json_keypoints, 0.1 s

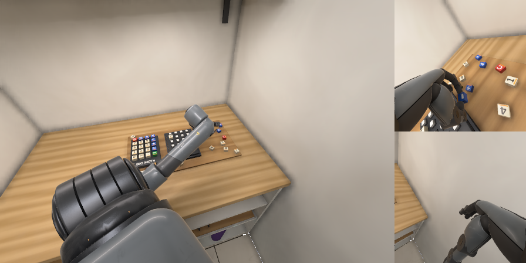R 450 -54 408, 0 0 -100, 100 -1 0, 96, tips 17 -13 122, 29 106 123, 6 107 125, -18 107 121. L 491 499 65, -1 0 -100, -68 -74 1, 6, tips 17 -30 107, 25 -61 109, 6 -44 65, -13 -41 58. Base. Head 50 42. Camera 104 64 607, 48 57 -67, 76 -65 0
{"right": {"points": [449.4, -54.7, 528.4, 391.6, -53.5, 408.3, 507.5, -54.8, 408.4], "thumb": [16.9, -12.7, 121.9], "index": [29.1, 106.0, 123.5], "middle": [5.6, 107.0, 124.6], "ring": [-18.0, 106.8, 121.1]}, "left": {"points": [491.6, 499.4, 185.2, 481.8, 489.5, 65.3, 499.4, 508.7, 65.1], "thumb": [16.6, -29.8, 107.4], "index": [25.2, -61.0, 109.5], "middle": [5.6, -43.7, 64.6], "ring": [-13.3, -40.8, 57.7]}, "base": [0.0, 0.0, 0.000], "head": [0.868, 0.729]}

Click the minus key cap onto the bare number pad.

{"right": {"points": [449.7, -55.0, 528.3, 391.8, -53.7, 408.3, 507.8, -55.0, 408.3]}, "left": {"points": [485.4, 511.5, 184.5, 480.6, 502.4, 64.5, 487.0, 521.3, 64.5], "thumb": [20.2, -47.4, 98.9], "index": [24.2, -44.0, 98.5], "middle": [5.6, -44.2, 64.0], "ring": [-13.2, -40.8, 57.6]}, "base": [-0.2, 0.0, 0.000]}
